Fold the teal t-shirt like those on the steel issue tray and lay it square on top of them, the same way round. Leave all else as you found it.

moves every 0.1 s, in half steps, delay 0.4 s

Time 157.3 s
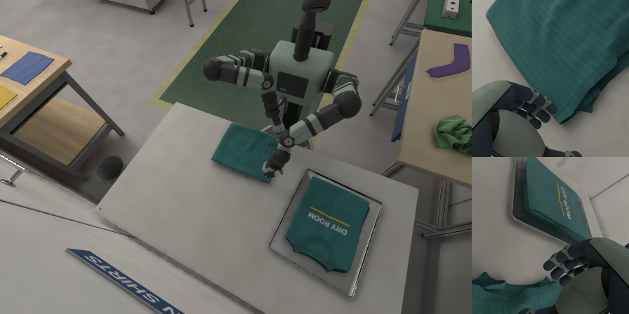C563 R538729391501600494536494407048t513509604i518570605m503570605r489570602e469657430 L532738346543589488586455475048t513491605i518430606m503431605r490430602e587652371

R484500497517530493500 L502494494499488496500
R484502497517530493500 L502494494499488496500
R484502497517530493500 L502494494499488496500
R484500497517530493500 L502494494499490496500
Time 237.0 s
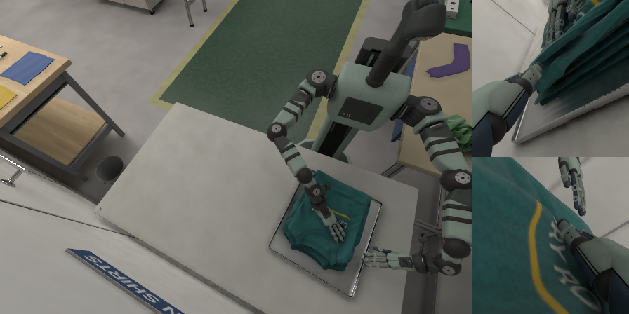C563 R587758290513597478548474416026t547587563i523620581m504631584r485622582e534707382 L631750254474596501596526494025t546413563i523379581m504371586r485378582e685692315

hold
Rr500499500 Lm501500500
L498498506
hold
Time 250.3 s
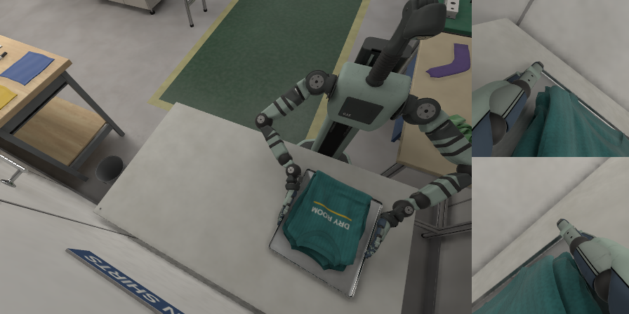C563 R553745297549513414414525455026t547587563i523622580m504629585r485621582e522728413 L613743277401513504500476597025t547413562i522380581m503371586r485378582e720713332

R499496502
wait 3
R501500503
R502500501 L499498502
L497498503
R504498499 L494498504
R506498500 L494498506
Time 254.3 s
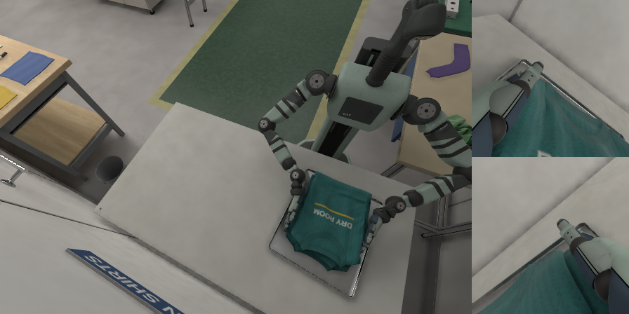C563 R559745290552513416416524452026t547587563i523622580m504629585r485622581e525729407 L605741281401514504500476597025t547413562i522380581m503371586r485378581e716715330

Rr500498502 L532488488499504497500
Rr500498502 L531486490494510492500r500499500
Rr500499500 L523488495488518485500
Rr500500499 L517488500484522480500
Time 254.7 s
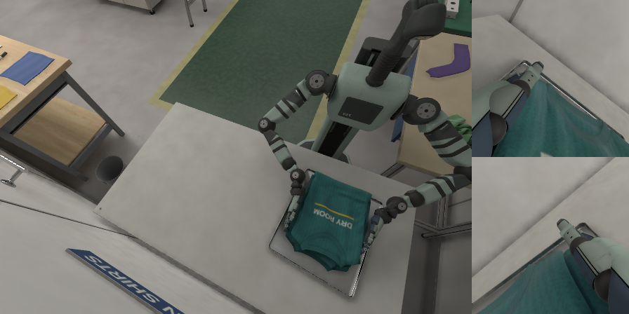C563 R559745290552513416416524452026t547587563i523622580m504629585r485622582e525729407 L606741280401513504501476597025t547413562i522380581m503371586r485379582e717714330

Rr500501498 L514486503482522479500r500500499
Rr500501498 L514486503483524477500r500499498
Rr500501497 L514488503483524477500e499484496
Rr500501497 L514486503483524477500r500499499e498486495
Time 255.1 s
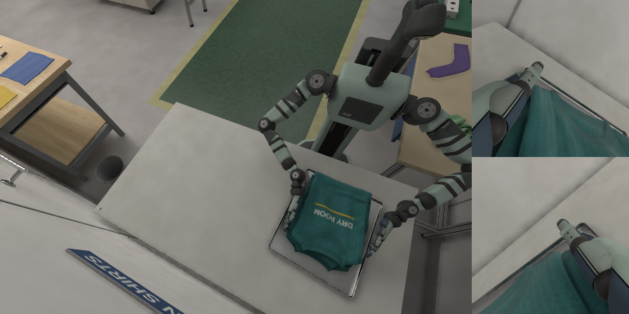C563 R559745290552513416416524452026t547587563i523622580m504629585r485619585e525729407 L613739278403519511507480598025t547413562i522380581m503371586r485378582e721709331

Rr500502496 L512488502483524477500r500498498
Rr500502495 L513490500479524480500r500499498
Rr499503494 L512496496479524482500r500498498
Rr499503495 L514502490476524485500r500500499
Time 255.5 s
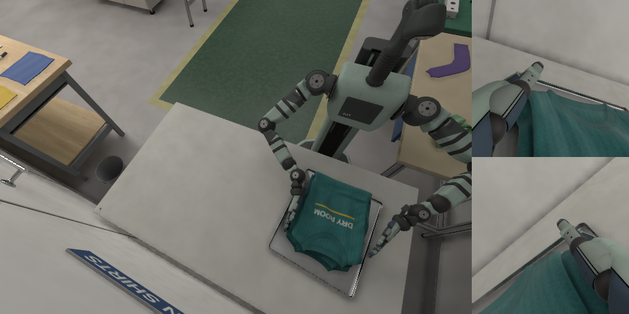C563 R559745290552513416416524452026t547587563i523622580m504629585r485619585e525729407 L616737279412540525524492597025t547413562i522380581m503371586r485379583e722704331

Rr500501500 L513504486475524487500
L514508484474522489500r500501501
L514508484474522489500
L515508486472524488500
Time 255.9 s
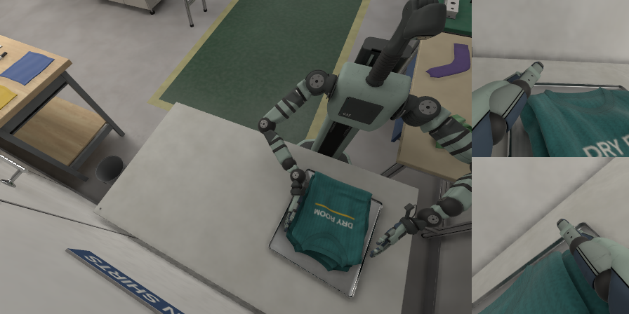C563 R559745290552513416416524452026t547587563i523622580m504629585r485621581e525729407 L620736278424556533541502591025t547413562i522380581m503371586r485377581e721700329

L513506486472524488500
L513506486474524489500
L513506486474524489500
L513508486474524491500
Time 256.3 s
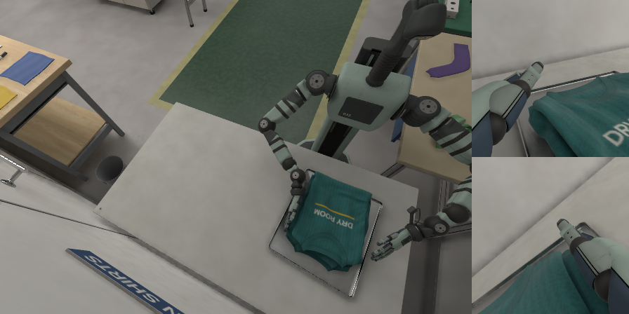C563 R559745290552513416416524452026t547587563i523622580m504629585r485622582e525729407 L623739274435569533557514581025t547413562i522380581m503371586r485378582e718699327

L513508488474524489500
L515508486472522488500
L513506486472522488500
L515508488474524489500
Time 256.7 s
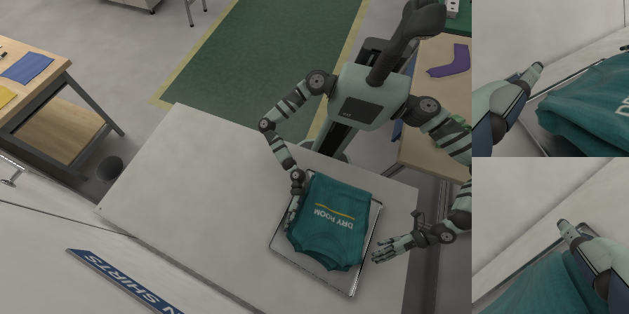C563 R559745290552513416416524452026t547587563i523622580m504629585r485622582e525729407 L627741270447580529572524565025t547413562i522380581m503371586r485378582e714697325

L513508488474524489500
L515508486474524489500
L515508488474524489500
L515508488472522488500
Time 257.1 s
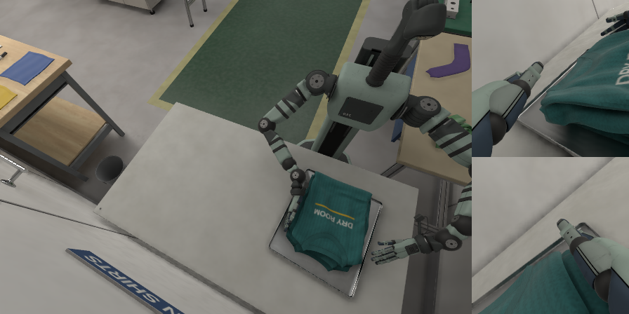C563 R559745290552513416416524452026t547587563i523622580m504629585r485622582e525729407 L630743266458589520584529546025t547413562i522380581m503371586r485378582e711694322

L513508488474522489500
L509510486479524493500
L505514485485524495500
L502514488491522497500
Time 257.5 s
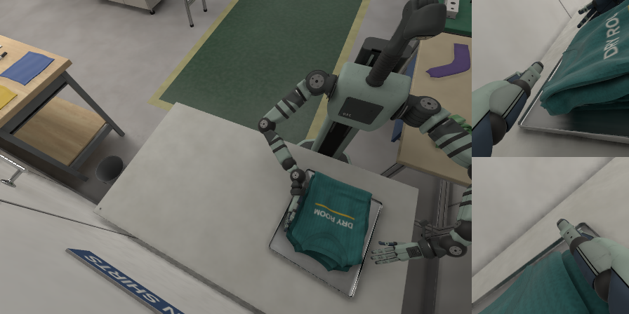C563 R559745290552513416416524452026t547587563i523622580m504629585r485622582e525729407 L634745262468594508593529524025t547413562i522380581m503371586r485378582e707691320

L497512490496518499500
L498508493500512500500
L499504497501508498500
R501498503
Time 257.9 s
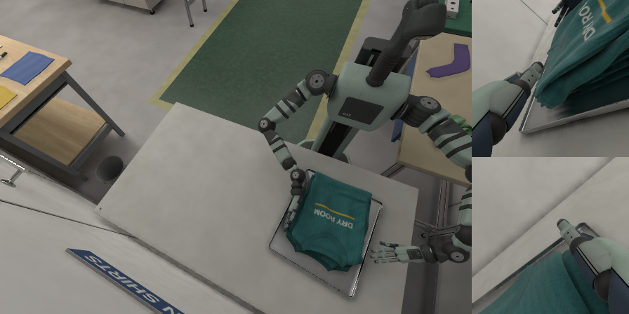C563 R559745290552513416416524452026t547587563i523622580m504629585r485622582e525729407 L636748258474596500596526503025t547413562i522380581m503371586r485378582e700689318

hold
hold
hold
L499500504
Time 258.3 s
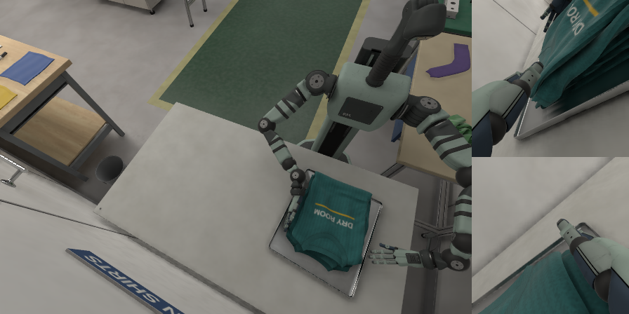C563 R559745290552513416416524452026t547587563i523622580m504629585r485622582e525729407 L636750257474597501596526494025t547413562i522380581m503371586r485378582e693690316

hold
hold
L499498504
hold
hold
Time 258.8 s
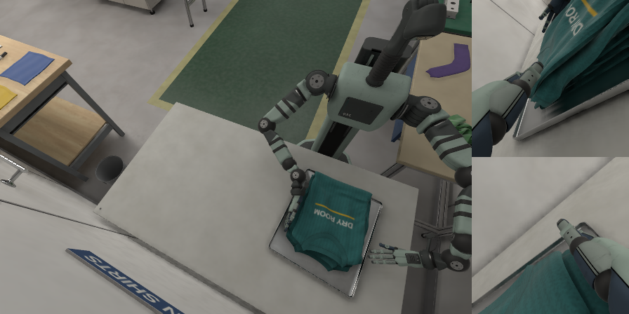C563 R559745290552513416416524452026t547587563i523622580m504629585r485622582e525729407 L636750257475597501597525494025t547413562i522380581m503371586r485378582e693690316

L499500504
L499502504
L498508506
L496512505
L496516505
L496518505
L495520507
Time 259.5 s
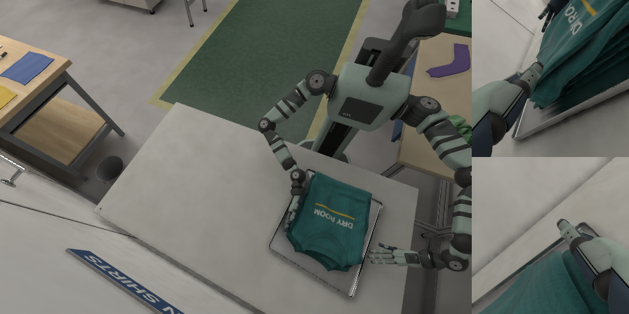C563 R559745290552513416416524452026t547587563i523622580m504629585r485622582e525729407 L635751257475597501597525494025t547413562i522380581m503371586r485378582e693690316

L494518506
L493516508
L490512509
L486506510
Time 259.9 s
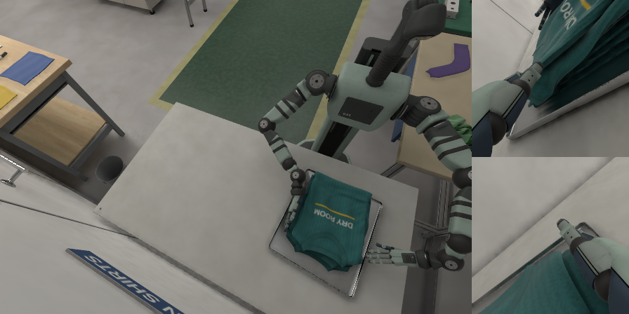C563 R559745290552513416416524452026t547587563i523622580m504629585r485622582e525729407 L635755257475597501597525494025t547413562i522380581m503371586r485378582e693692316

L481500510
L481498512
L480498514
L480502514
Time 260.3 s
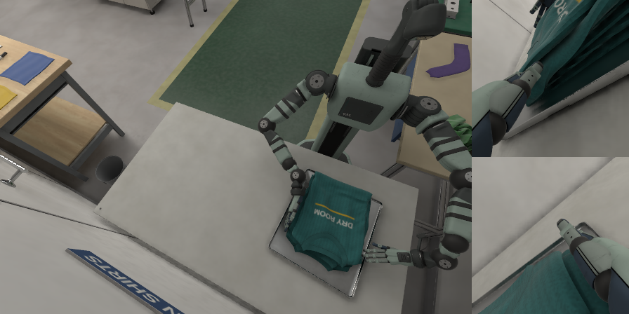C563 R559745290552513416416524452026t547587563i523622580m504629585r485622582e525729407 L633759258475597501597525494025t547413562i522380581m503371586r485378582e692695316

L481504512e488514498
L481504512
L481506512
L481504512m501501501
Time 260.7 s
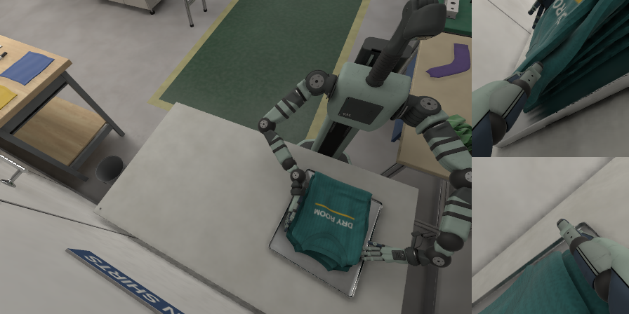C563 R559745290552513416416524452026t547587563i523622580m504629585r485622582e525729407 L628759260475597501597525494025t547413562i522380581m503371586r485378582e692695316

L480502514
L480502516i501500500
L480502514m501502502
L482500515
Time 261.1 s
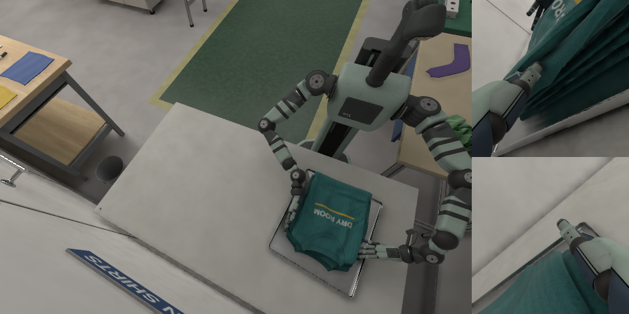C563 R559745290552513416416524452026t547587563i523622580m504629585r485622582e525729407 L624760262474597501596526495026t547413562i522380581m503370584r485378582e692697316

L483500513m501502503
L488502509m502502503
L494502506m502503503
L496502505
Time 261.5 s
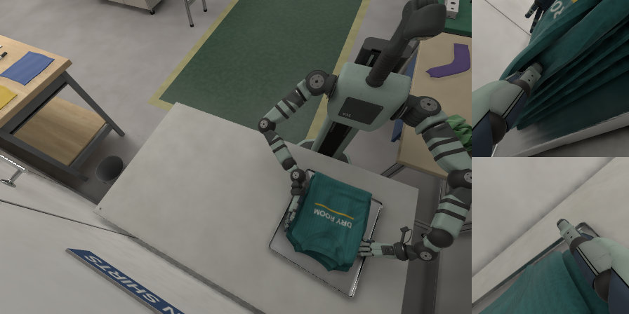C563 R559745290552513416416524452026t547587563i523622580m504629585r485622582e525729407 L620760264474596501596526495025t547413562i523380581m503370584r485378582e692697316

Lm501503503
Lm501503504
Li500500501
hold
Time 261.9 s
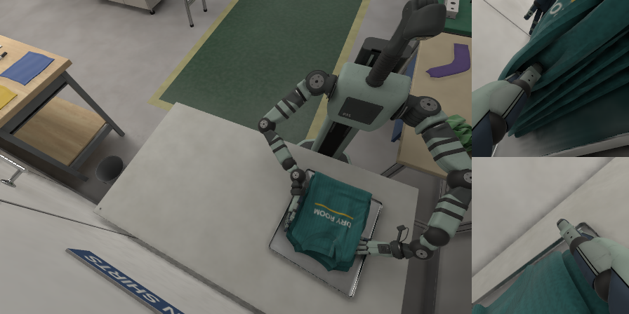C563 R559745290552513416416524452026t547587563i523622580m504629585r485622582e525729407 L618760266474596501596526495025t547413562i523380581m504370585r485378582e691697316

Lm501504504
hold
R496498505
R491496507
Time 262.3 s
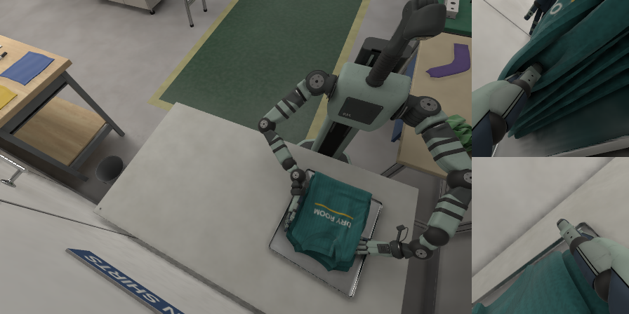C563 R559745290552513416416524452026t547587563i523622580m504629585r485622582e525729407 L618760266473596501596527495026t547413562i523379581m504370585r485378582e691697316

R485492512500498500500 Lm501504505
R480488514501498503500 Li500500499
R484484516504494508500
R491484514506488513500 Li499499499
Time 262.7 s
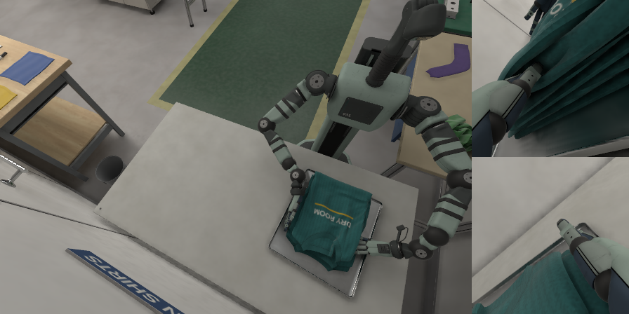C563 R558745291552513416416524452026t547587563i523622580m504629585r485622582e525728407 L618760266473596501596527495025t547413562i523379582m504371585r485378582e691697316

R497484514509484518500
R500484513510484520500 Li500500501
R502482513509482522500e489476502 Li501500500
R504482512509482522500 Lm502505505
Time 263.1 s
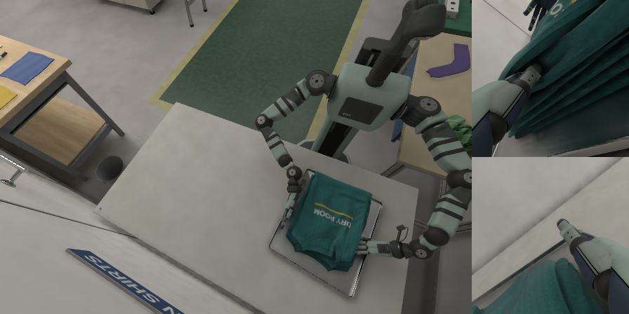C563 R556742294555518419417521448026t547587563i523622580m504629585r485622582e521724410 L618760266473596501596527495025t547413562i523379581m503371585r485378582e691697316

R502484513512482521500
R502482511512482521500 Li500500499
R502482511509482522500
R502484511509482522500 Li500501501
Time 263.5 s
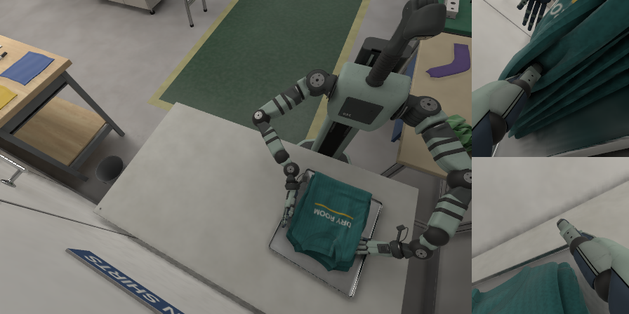C563 R556740296561533428422512439026t547587563i523622580m504629585r485622582e518718412 L618760266473596501596527495026t547413562i523379581m503371585r485378582e691697316

R500488511507482522500
R499494508505482523500
R497500508502482524500
R495502507502482526500
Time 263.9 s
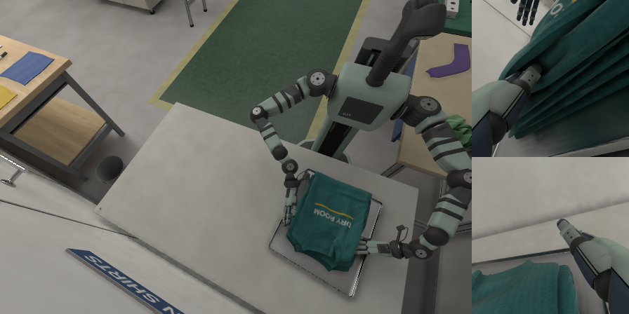C563 R557737299563547438428505431026t547587563i523622580m504629585r485622582e516713411 L618760266473596501596527495025t547413562i523379580m504371585r485378582e691697316

R495504507500484525500
R495504507500484523500
R495504507500482523500
R495504507500482523500
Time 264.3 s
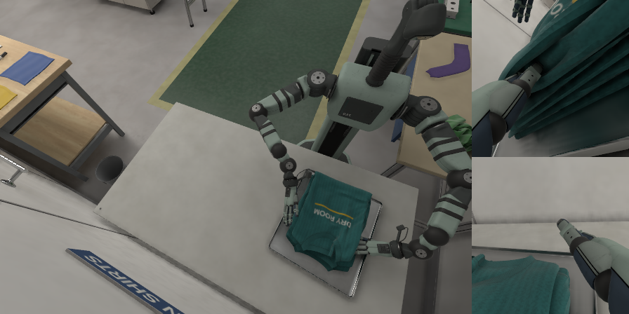C563 R556737301561562450440494421026t547587563i523622580m504629585r485622582e514707410 L618760266473596501596527495025t547413562i523379581m504371585r485378582e691697316

R495504507500484525500
R495504507500484525500e502498494
R495504507500482523500e502498494
R497504508500482523500
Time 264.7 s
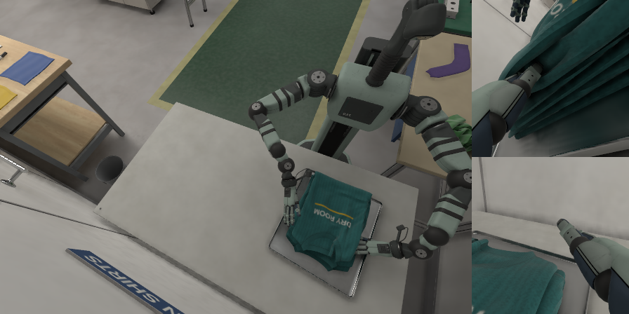C563 R555738302555572457452485413026t547587563i523622580m504629585r485622582e514704410 L618760266473596501596527495025t547413562i523379581m504371585r485378582e691697316

R497502508500484525500
R497504508500484525500
R497504508500484523500
R495506507502484524500
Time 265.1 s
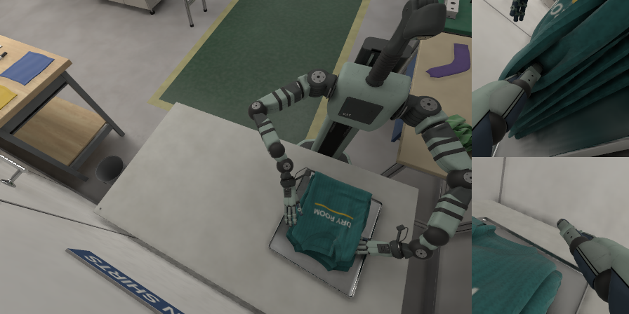C563 R554740303545582464467477408026t547587563i523622580m504629585r485622582e514702410 L618760266473596501596527495025t547413562i523379581m504371585r485378582e691697316

R495504507500482525500
R497504508500482523500
R497504508500484523500
R497506508500484525500
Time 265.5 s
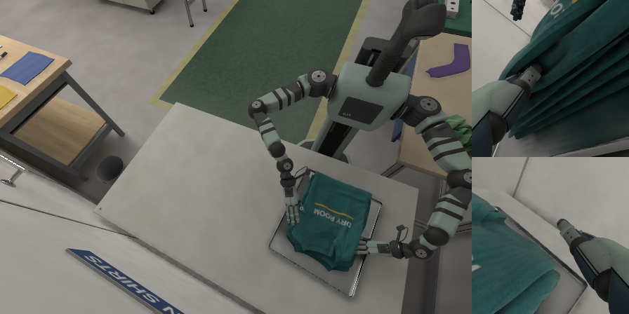C563 R553741305533589469484473405026t547587563i523622580m504629585r485622582e514700409 L618760266473596501596527495025t547413562i523379581m504371585r485378582e691697316

R497506508500482525500
R499506508500482523500
R501508504501482522500
R506514500500480519500
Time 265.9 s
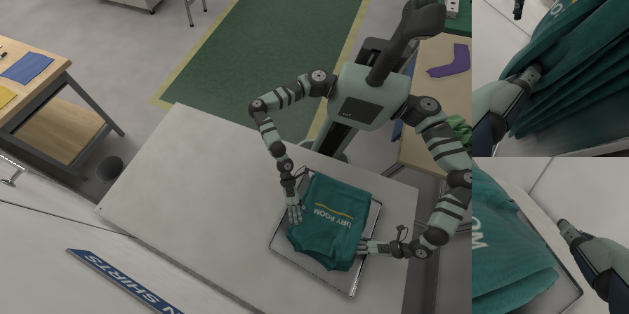C563 R552743306521594472499472404026t547587563i523622580m504629585r485622582e514698408 L618760266473596501596527495025t547413562i523379581m504371585r485378582e691697316

R510526495500480513500
R514538490501482504500e510524482
R513544494500488500500
R505544498
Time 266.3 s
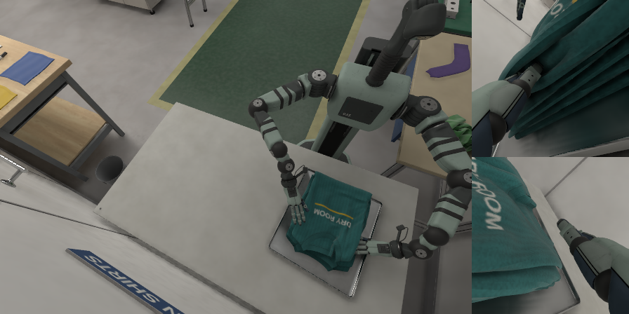C563 R552745307507596475520474406026t547587563i523622580m504629585r485622582e514695406 L618760266473596501596527495025t547413562i523379581m504371585r485378582e691697316

R502532501
R501520503 Lm501505506
R499510502
hold
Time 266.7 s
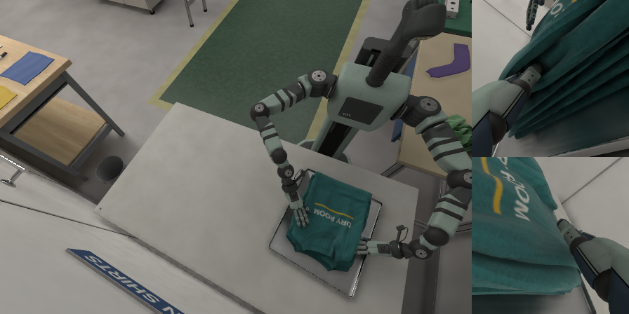C563 R554753305508597476529474408026t547587563i523622580m504629585r485622582e516699404 L618760266473596501596527495025t547413562i523379581m504371585r485378582e691697316

R499500502
hold
hold
hold
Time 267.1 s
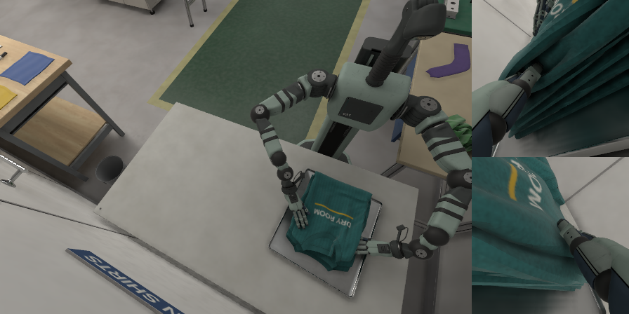C563 R554757305508597475529474408026t547587563i523622580m504629585r485622582e516701403 L618760266473596501596527495025t547413562i523379581m504371586r485378582e691697316

Lm502505505
R497498503
R492498506
R488500509
R488500509
R486500510 Lm501505505
R486498510
R488498509
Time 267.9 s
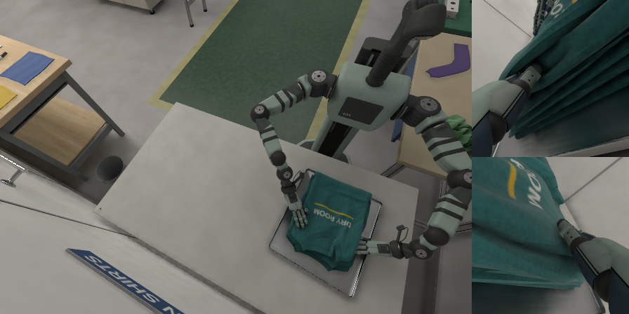C563 R553757306508597475529474408026t547587563i523622580m504629585r485622582e516701405 L618760266473596501596527495025t547413562i523380581m504371586r485378582e691697316

R492500506
R494500504m499500501
R497494503
R499484502
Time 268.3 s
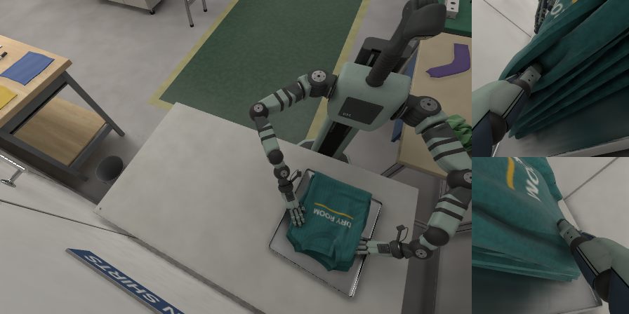C563 R550757307508597475529474408026t547587563i523622580m504629585r485622582e515701406 L618760266473596501596527495025t547413562i523380581m504371586r485378582e691697316

R502472501
R502460501
R504452499e501486496 Lm502504505
R510450497500498500500
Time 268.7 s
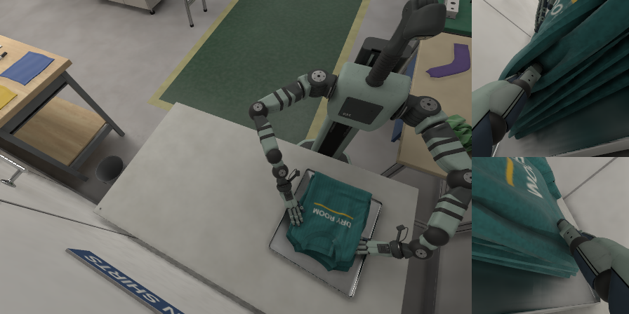C563 R549757308508597475529474408026t547587563i523622580m504629585r485622582e514700407 L618760266473596501596527495025t547413562i523380581m504371586r485378582e691697316

R525456490504496501500
R536464483506494502500
R539472480506492502500
R534478480504492501500
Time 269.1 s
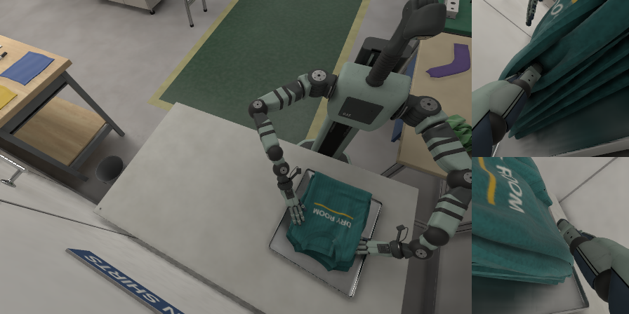C563 R549749307508597475529474408026t547587563i523622580m503629586r485622582e514697407 L618760266473596501596527495025t547413562i523380581m504371586r485378582e691697316

R525484488502494501500 Lm501505504
R515490495502498501500
hold
hold
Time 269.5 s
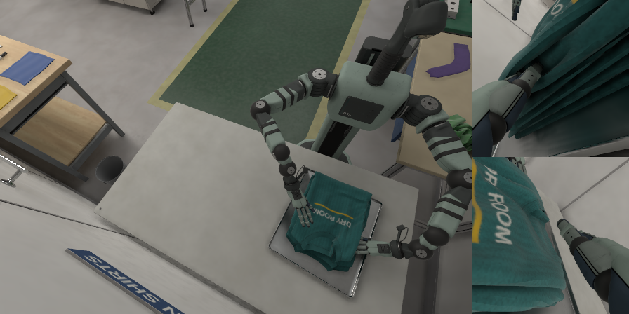C563 R557741304508598479534478409026t547587563i523622580m503629586r485622582e518691399 L618760266473596501596527495025t547413562i523380581m504371586r485378582e691696316

R499498502 Lm501505505
hold
R502498501
R505500498 Li499500500m501505506
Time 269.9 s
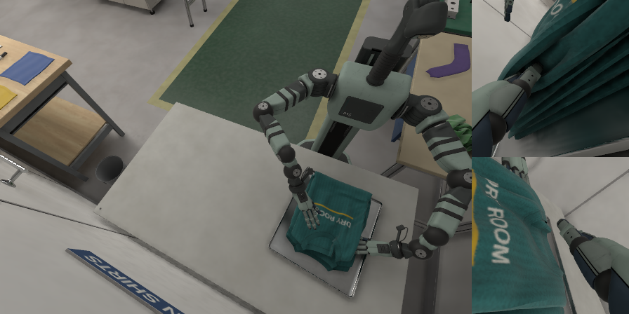C563 R560739302508598481535479409026t547587563i523622580m503629586r485622582e519690397 L618760266473596501596527495025t547413562i523380582m504371585r485378582e691696316

R510500495500498500500 L503502503
R520502490500496500500
R529502483500496500500
R537502479500496500500
R542502477500494500500
R545504475500494500500
